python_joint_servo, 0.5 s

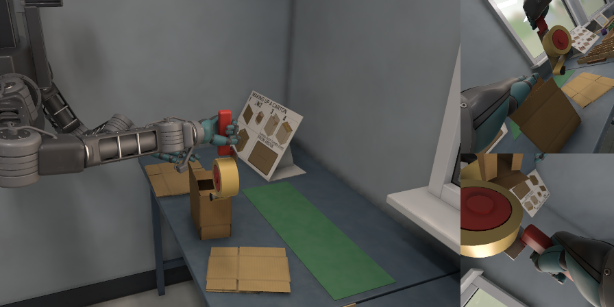R joints 100 89 -108 116 -17 -9 15, 616 -410 1213, 94 -33 -7, 33 94 -6, 0, tips 34 75 98, 19 39 78, 6 36 69, -9 29 71. L joints 21 1 -59 109 -16 -71 38, 452 -156 1004, 34 -17 -93, -84 40 -38, 30, tips 56 -104 75, 27 -144 97, 5 -153 102, -18 -142 102. Torso joints 427. Base. Camera 221 -1430 1652, 30 86 -41, 95 -32 1
right.servo_j([1.740, 1.554, -1.887, 2.018, -0.304, -0.165, 0.259])
right.gripper.move(0.000)
right.move_thumb(0.034, 0.075, 0.098)
right.move_index(0.019, 0.039, 0.078)
right.move_middle(0.006, 0.036, 0.069)
right.move_ring(-0.009, 0.029, 0.071)
left.servo_j([0.365, 0.011, -1.026, 1.909, -0.279, -1.242, 0.664])
left.gripper.move(0.030)
left.move_thumb(0.056, -0.104, 0.075)
left.move_index(0.027, -0.144, 0.097)
left.move_middle(0.005, -0.153, 0.102)
left.move_ring(-0.018, -0.142, 0.102)
torso.move(0.427)
base.move(0.000, 0.000, 0.000)

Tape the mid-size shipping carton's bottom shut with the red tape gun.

right.servo_j([1.587, 1.516, -1.875, 1.981, -0.824, -0.240, 0.737])
right.move_thumb(0.028, 0.091, 0.080)
right.move_index(0.018, 0.037, 0.071)
right.move_middle(0.005, 0.038, 0.067)
right.move_ring(-0.009, 0.027, 0.069)
left.servo_j([0.330, 0.028, -1.044, 1.866, -0.317, -1.173, 0.699])
left.move_ring(-0.018, -0.145, 0.098)
